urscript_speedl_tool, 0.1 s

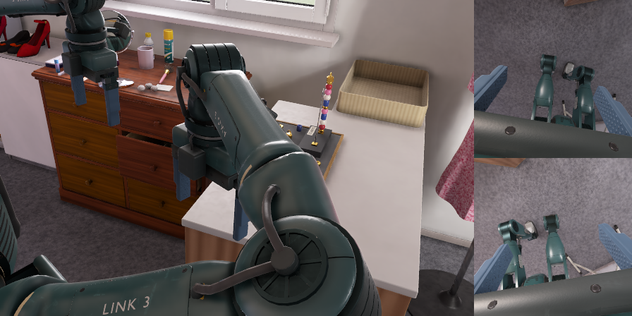R -19 384 485, 0 100 0, 72 0 -70, 110. L -253 358 751, 0 100 0, 72 0 -70, 110. Base. Camera 685, 3 52 85, 100 -5 0

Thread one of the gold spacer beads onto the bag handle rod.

speedl(in_tool([0.000, 0.000, 0.000, 0.00, 0.00, 0.00]), a=5) # right
rq_move(0) # right
speedl(in_tool([0.000, 0.000, 0.000, 0.00, 0.00, 0.00]), a=5) # left
rq_move(0) # left
set_base([0.010, 0.135, -0.23])
